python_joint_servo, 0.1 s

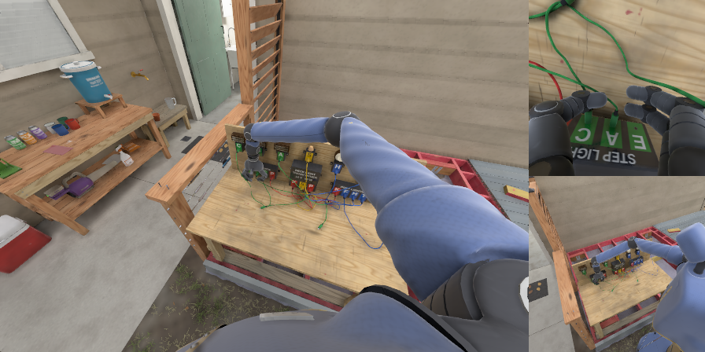R joints 79 20 -104 67 -68 -6 71, 908 -126 83, 5 -1 -100, 40 92 1, 27, tips 0 -27 159, 15 23 160, -15 23 160. Torso joints 923. Camera 139 -23 920, 68 -15 -72, -21 -98 0
arm.servo_j([1.380, 0.357, -1.820, 1.171, -1.182, -0.098, 1.236])
arm.gripper.move(0.027)
arm.move_thumb(0.000, -0.027, 0.159)
arm.move_index(0.015, 0.023, 0.160)
arm.move_middle(-0.015, 0.023, 0.160)
torso.move(0.923)

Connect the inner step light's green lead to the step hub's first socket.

arm.servo_j([1.403, 0.412, -1.850, 1.354, -1.171, -0.118, 1.142])
arm.gripper.move(0.025)
arm.move_thumb(0.000, -0.025, 0.159)
